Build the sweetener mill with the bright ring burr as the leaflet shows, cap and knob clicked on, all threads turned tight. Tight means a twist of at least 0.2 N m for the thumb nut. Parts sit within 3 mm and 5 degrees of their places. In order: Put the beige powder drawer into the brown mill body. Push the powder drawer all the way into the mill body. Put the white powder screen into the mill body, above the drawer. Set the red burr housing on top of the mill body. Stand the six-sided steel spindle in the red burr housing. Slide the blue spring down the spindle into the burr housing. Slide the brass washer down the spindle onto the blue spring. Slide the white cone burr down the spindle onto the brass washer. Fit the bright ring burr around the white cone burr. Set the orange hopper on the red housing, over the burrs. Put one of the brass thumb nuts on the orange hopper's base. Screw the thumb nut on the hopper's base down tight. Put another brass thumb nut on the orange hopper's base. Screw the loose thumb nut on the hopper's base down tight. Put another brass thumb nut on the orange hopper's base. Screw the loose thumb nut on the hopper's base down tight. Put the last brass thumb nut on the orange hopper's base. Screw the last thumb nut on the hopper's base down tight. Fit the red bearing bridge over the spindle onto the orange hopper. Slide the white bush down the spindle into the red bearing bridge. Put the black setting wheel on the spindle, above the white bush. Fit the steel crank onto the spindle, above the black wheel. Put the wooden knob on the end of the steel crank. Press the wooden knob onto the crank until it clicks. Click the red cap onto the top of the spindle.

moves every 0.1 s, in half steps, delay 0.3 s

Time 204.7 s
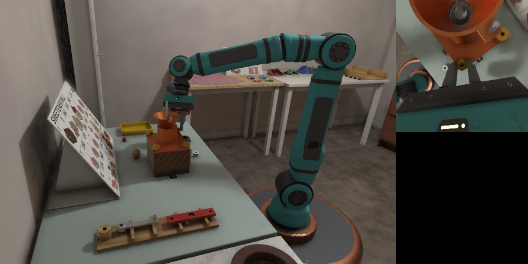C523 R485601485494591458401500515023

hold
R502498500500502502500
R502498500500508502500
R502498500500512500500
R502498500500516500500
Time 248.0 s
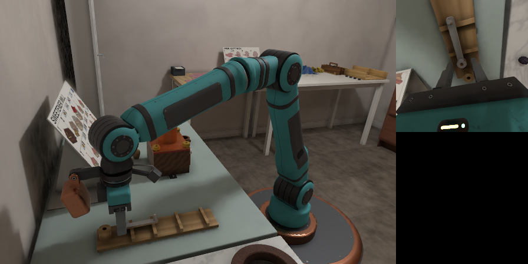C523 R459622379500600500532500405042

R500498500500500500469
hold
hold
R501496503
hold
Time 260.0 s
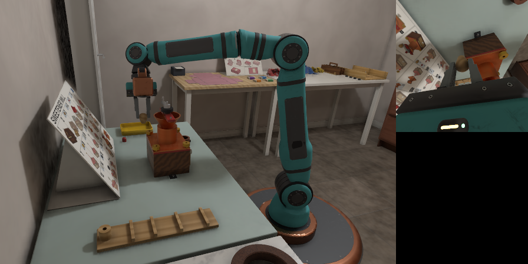C523 R455589490510591460597501525029

R550424474500508500500
R549446458500506500500
R542474461500504500500
R529500474500504500500
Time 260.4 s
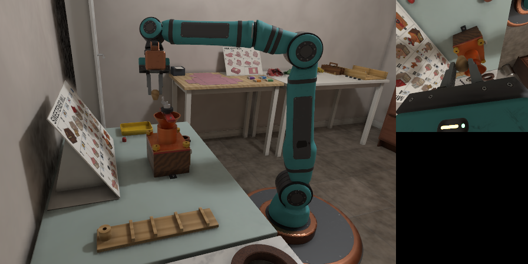C523 R465568494508591459598500519029

R514510488
R507506495
hold
hold
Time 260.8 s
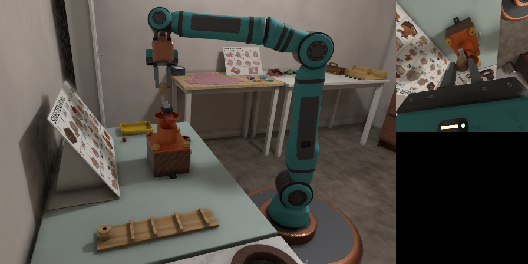C523 R472562488506591460599500516029

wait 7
R502498500498500500500
R500498500494500499500
R500500500490500497500
R500500500486500496500
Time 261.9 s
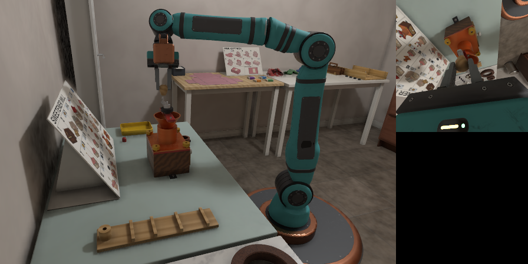C523 R473563488506591459599500515029

R500502498486500496500
R500506498488500498500
R500510498492500499500
R502510498
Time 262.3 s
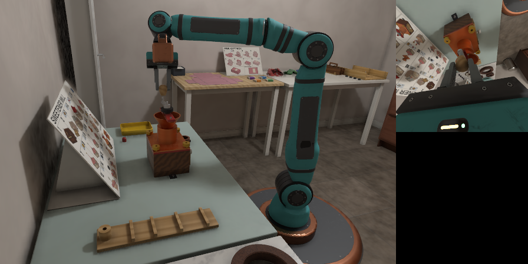C523 R472564488508588454599499515029

R502510498
R505510497
R505512497
R505512497
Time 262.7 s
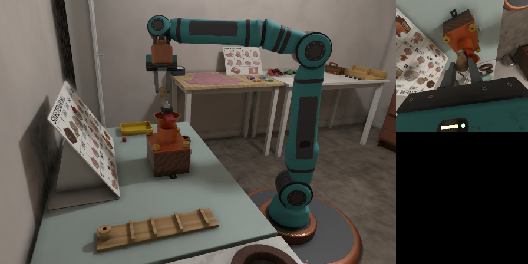C523 R472566488508586450599499515029

R502508498
hold
hold
hold
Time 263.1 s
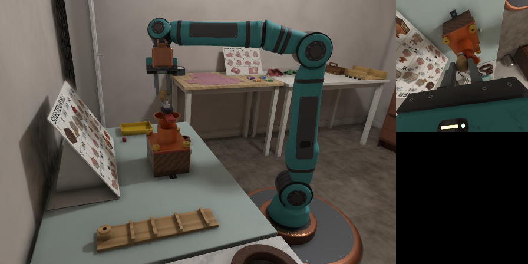C523 R472568487508586450599499515029

hold
R504498501500500500514
hold
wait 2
R502496498502500500500
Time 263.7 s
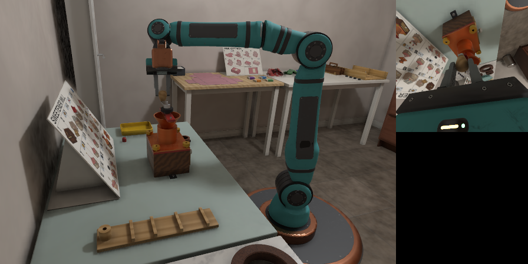C523 R472568487508586450599499515029

R502490498514500502500
R502482500528500504500
R502474500542498506500
R502472502549498508500
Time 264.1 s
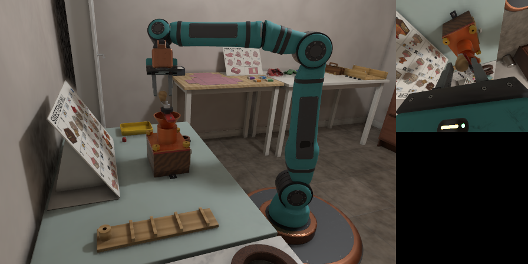C523 R472568487509586450599499515043

R502472502547500507500
R502474502541500507500
R502482502526500504500
R502490500512500502465
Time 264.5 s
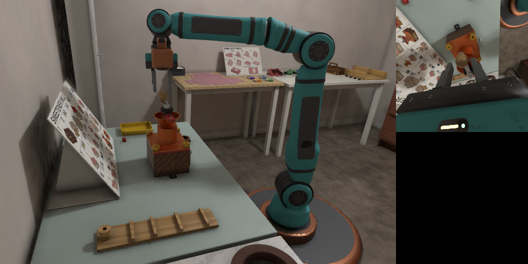C523 R472565488506596473599498516043

R502498500
R504502499
R504504499
R504506499
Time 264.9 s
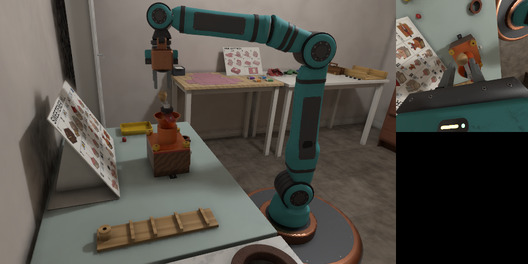C523 R472562488503599488599498515013

R502510500494500499500
R502518502486500496500
R502522502481500495500
R502524502481500495500
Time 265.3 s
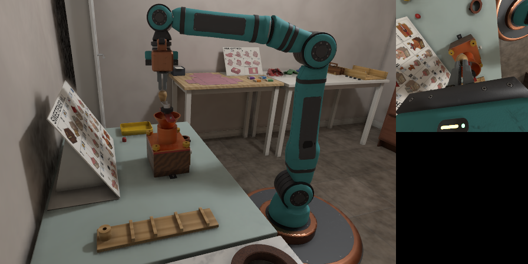C523 R472563488503599488599498515006

R502524500483500495500
R502526498484500496500
R503522496488500496500
R503516494496500497500
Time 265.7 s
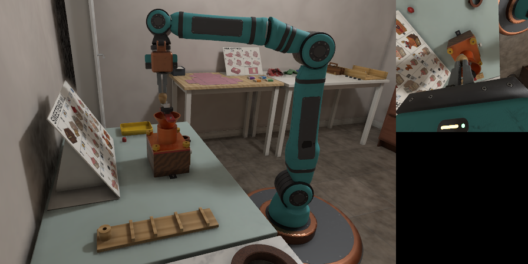C523 R472567488506597477599498515006

R503506494506500501500
R503496494514500502500
R503486494517498505500
R503480494519498505500
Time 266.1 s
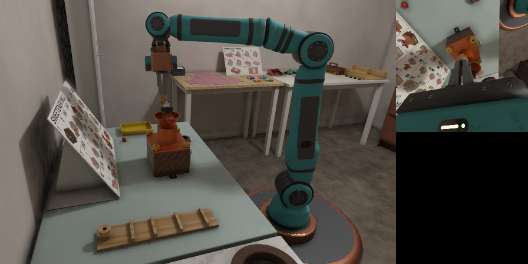C523 R472568489508596472599497515006

R505484497514500504500
R504490499
hold
hold
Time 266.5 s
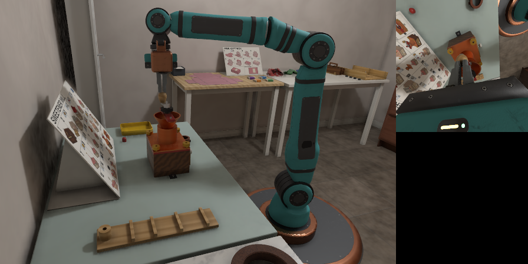C523 R472565488505598483599498516006

hold
R500478502
R493462505502500500500
R480458513504500501500
R462472520506500501511
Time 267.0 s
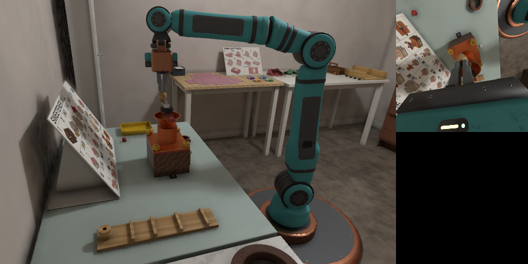C523 R472565488505598483599498515006

R447502530506498503500
R436534537508498503520
R429570539508498503500
R429594539508500503511
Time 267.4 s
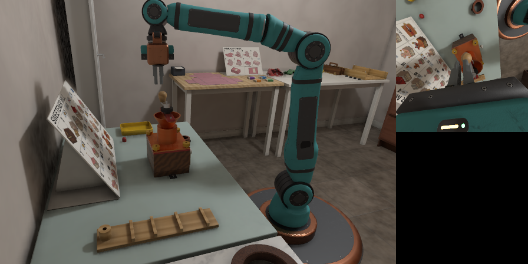C523 R465559492504599486599498516017

R431608539508500503500
R433610539508500503500
R433612538510498504500
R433614538510498504500
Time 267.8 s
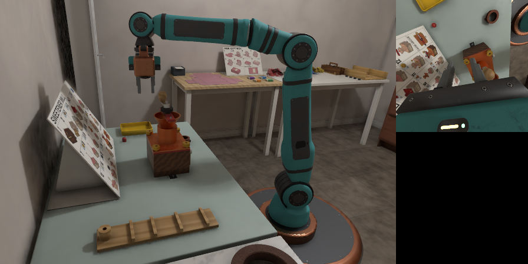C523 R454572498503599490599498516038

R433612537510500504500
R434612539508500503500
R435608538508500503500
R441604535508498503500
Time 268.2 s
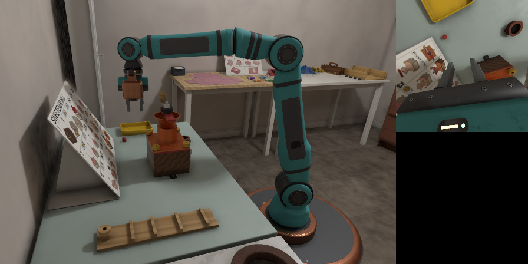C523 R441593505502600495599499517038

R458586523
R475564514
R491532506
hold
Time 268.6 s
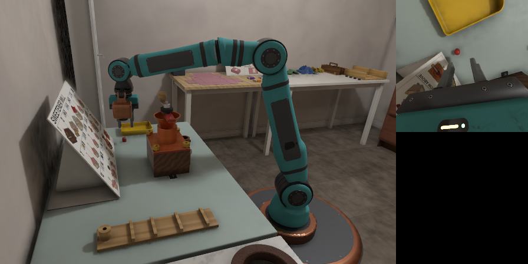C523 R430613511501600499598499517038

hold
hold
hold
hold
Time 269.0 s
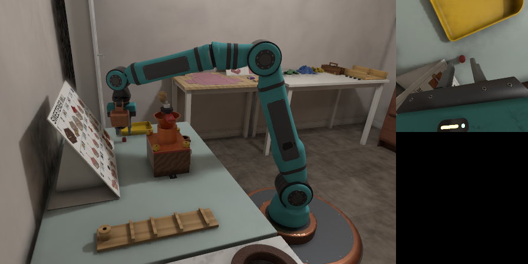C523 R427619513500600500598500517038

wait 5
R502514498
R502530498502500502500
R502542498
R502538498
R502522498
hold
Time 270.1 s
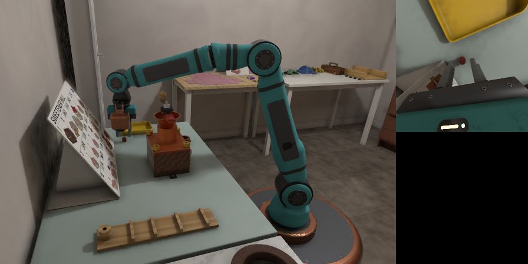C523 R427623513500600501598500517038

hold
hold
R502498500500500500470
hold
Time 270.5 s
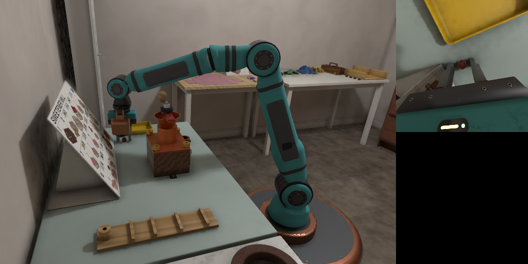C523 R427627513499600501598500517038

hold
hold
hold
hold
hold
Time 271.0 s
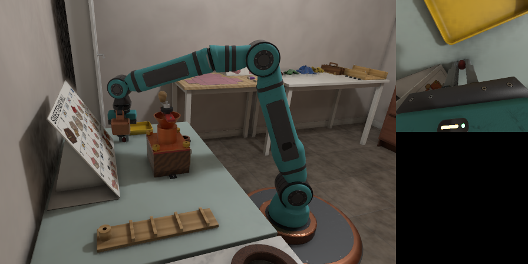C523 R427627513500600501598500517017

hold
R505474497
R510450492
R526420478
R545404463
R558390449500502500500
R565382442
R567380441
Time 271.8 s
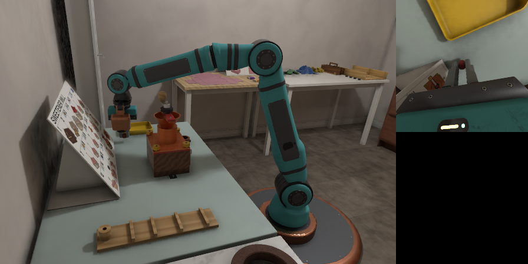C523 R429620511499600501598500517017

R567380440
R569380441
R567378440
R569378441
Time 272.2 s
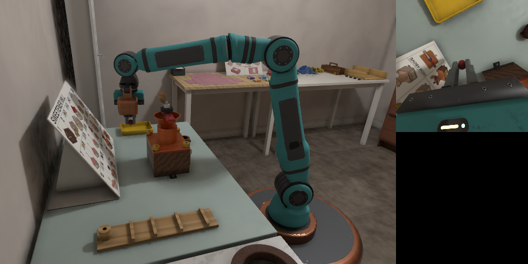C523 R439600502499600501599501517017

R567380440
R565392442498502500500
R564410444
R573438437
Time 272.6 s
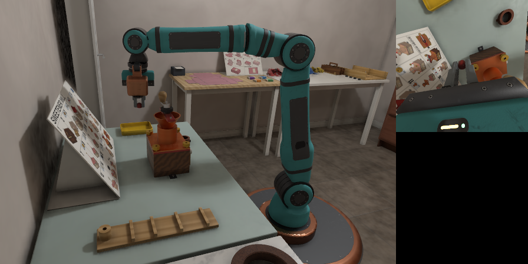C523 R451579491499600501599501517017

R583464426
R588486421
R582502428
R559518449500502500500
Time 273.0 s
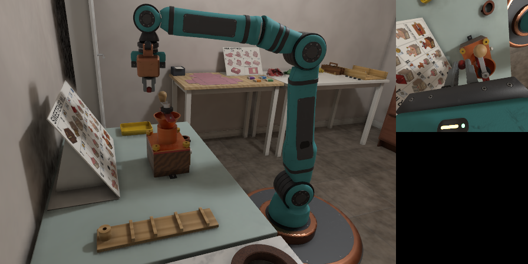C523 R462562481499600500599501516017

R535528471
R514524488
hold
hold
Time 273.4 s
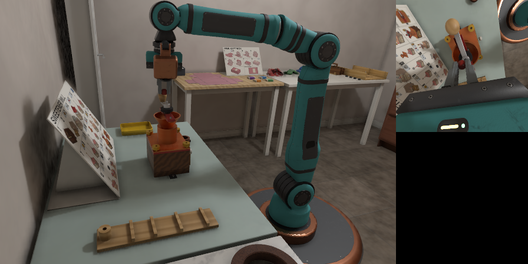C523 R476562468499600501599501516017

hold
hold
hold
hold
hold
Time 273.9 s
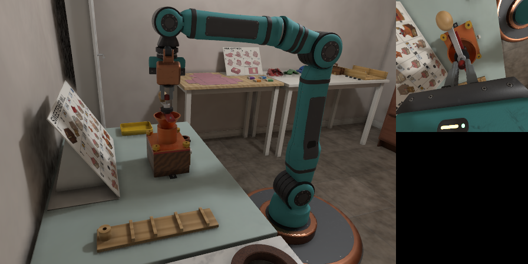C523 R478565467499600501599501515017

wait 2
R502502500
R502506502
R501510504500500498500
R501510504
R502512502
R502510500
R504506501
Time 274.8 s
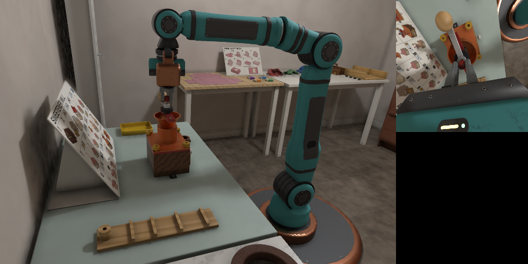C523 R478567467500600501599500515017

hold
hold
R502498500
hold
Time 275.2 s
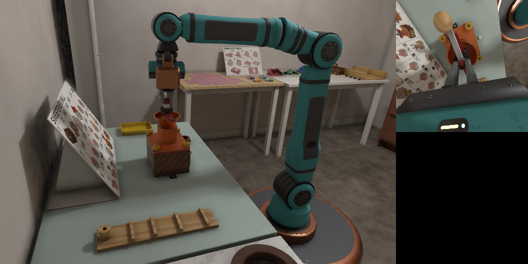C523 R478569467500600501599500515017

hold
R502504500
R502510500
R502512500
R502512500
R502512498
hold
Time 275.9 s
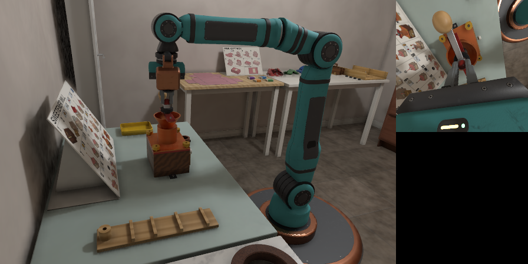C523 R478569467500600501599500515017

R503506496
R503502496
R505500497
R504498499
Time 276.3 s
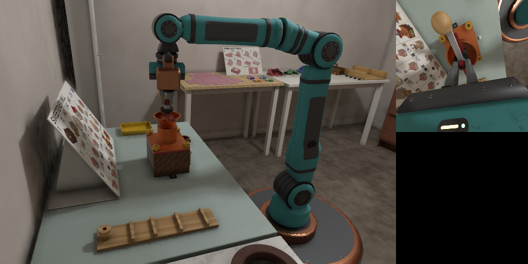C523 R478569467500600501599500515017

hold
hold
R504498499498500500513
hold
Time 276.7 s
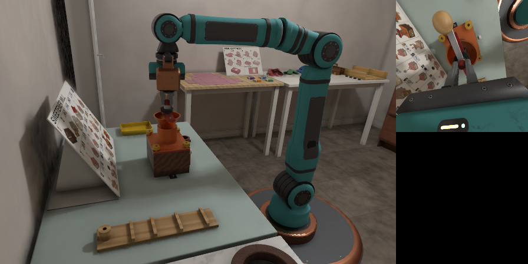C523 R478569467500600501599500515017

R502498500
hold
R502494500
R502474500
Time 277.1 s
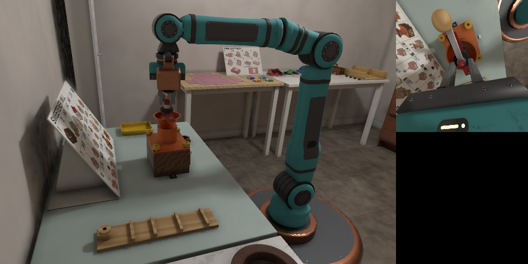C523 R478570466500600500599500515030

R502454500
R501442506
R497446518500500500507
R489466543
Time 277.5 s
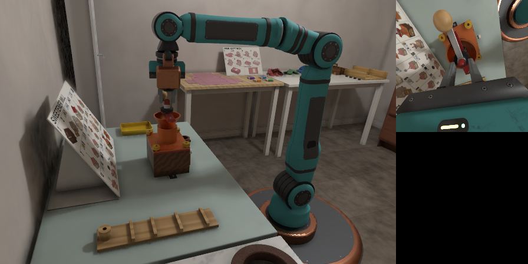C523 R478567466500600500599500515030

R480488568500500500507
R475502587
R474512591
R481522572
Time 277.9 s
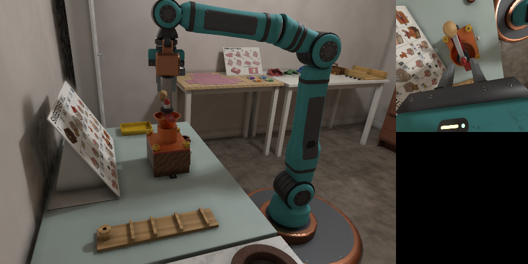C523 R477559471500600500599500515044

R489534545
R497542520
R501542506502500500503
R504528501
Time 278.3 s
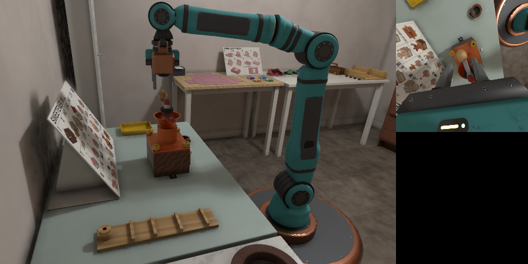C523 R472563485500600499599500515044

hold
hold
hold
R502498500
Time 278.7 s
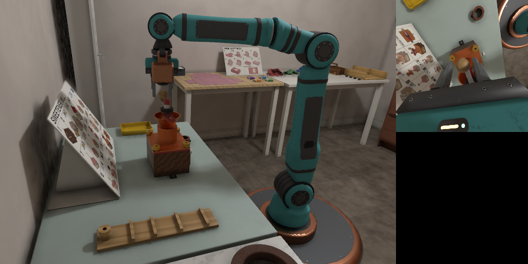C523 R472569487500600500599499515047

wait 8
R504498499
R504498499500500500473
hold
hold
hold
R504496501
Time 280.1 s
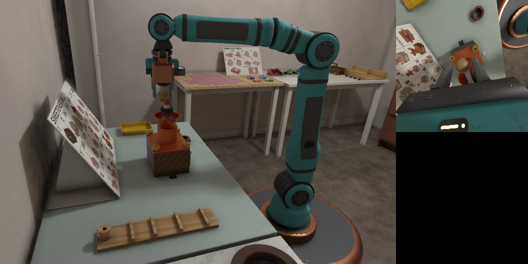C523 R472570487500600500599500515039

R504494501504500503500
R504490499510500503500
R503488496513500506500
R505488497514502504500
R510492500510510503500
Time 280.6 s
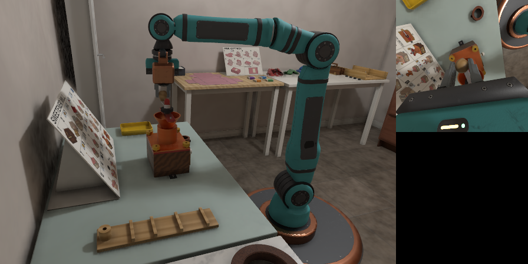C523 R472569487500600501599500515029

R518494503504520501500
R522496503502526500500
R524498502500530500500
R524498501500530500500
